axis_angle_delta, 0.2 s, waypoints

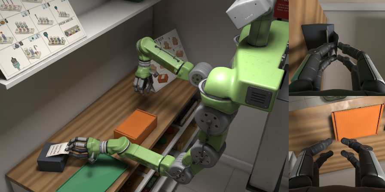R 567 -177 1061, 0 11 -99, 17 98 10, 20, tips 18 -18 147, 18 18 146, -18 18 147, -18 -18 146. L 705 272 962, 91 41 -11, 10 4 99, 0, tips 18 7 146, 18 -4 146, -18 -5 146, -18 6 146. Base. Camera -94 1002 1961, 40 -72 -57, -87 -48 0

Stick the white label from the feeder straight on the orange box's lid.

right position: 0.0 0.0 0.0; gripper: 2.0; thumb: 0.0 0.0 0.0; index: 0.0 0.0 0.0; middle: 0.0 0.0 0.0; ring: 0.0 0.0 0.0
left position: -0.2 -0.1 2.9; rotation: 0.43 -0.75 0.50 0.1; thumb: 0.0 -0.8 -0.4; index: 0.0 1.4 -0.7; middle: 0.0 1.2 -0.6; ring: 0.0 -1.3 -0.7
base: 0.0 0.0 0.0
